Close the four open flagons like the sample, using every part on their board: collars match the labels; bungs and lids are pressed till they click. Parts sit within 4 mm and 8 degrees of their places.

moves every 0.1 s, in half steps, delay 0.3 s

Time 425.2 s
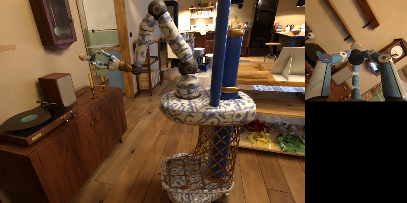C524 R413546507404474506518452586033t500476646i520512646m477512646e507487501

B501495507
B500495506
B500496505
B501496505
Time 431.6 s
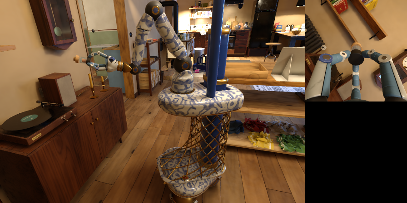C524 R410546496405474482497452588033t500476646i520512646m477512646e503487513

B502489514
B501490514
B501491513
B501492511
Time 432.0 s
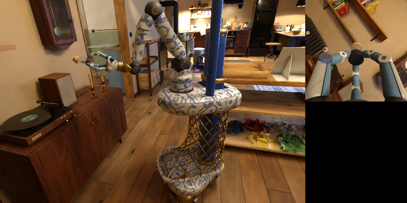C524 R410546495406474479494452587033t500476646i520512646m477512646e501487515

B501493509
B501494508
B500495506
B500497504
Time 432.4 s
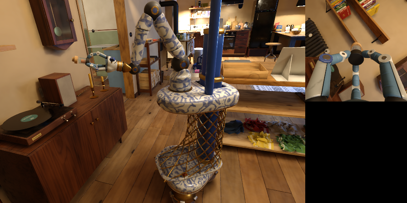C524 R410546493407474475490452587033t500476646i520512646m477512646e501487516

hold
B500499501
B500498502
B501497505
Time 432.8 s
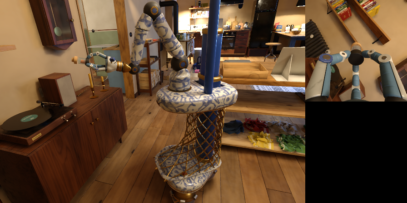C524 R410546493407474474489452587033t500476646i520512646m477512646e500487517

B501496507
B501494508
B501492510
B501491512
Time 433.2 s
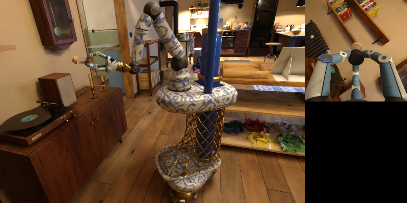C524 R410546492407474473488452587033t500476646i520512646m477512646e500487517

B501491513
B501490513
B501490514
B501490514
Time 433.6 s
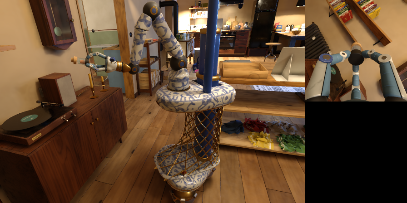C524 R410546490408474470485452586033t500476646i520512646m477512646e499487519

B502490514
B502489514
B501490513
B501491512
